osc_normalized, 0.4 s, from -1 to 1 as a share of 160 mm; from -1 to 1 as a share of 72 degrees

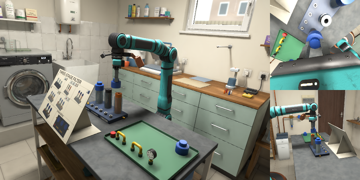R 509 384 1104, -1 1 -100, -1 -100 -1, 34. Base. Camera 528 1410 1378, -13 -94 -31, -99 11 7

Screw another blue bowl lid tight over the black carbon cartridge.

[0.197, -0.249, -0.114, 0.001, 0.000, 0.209, 0.99, 0.000, 0.000, 0.000]
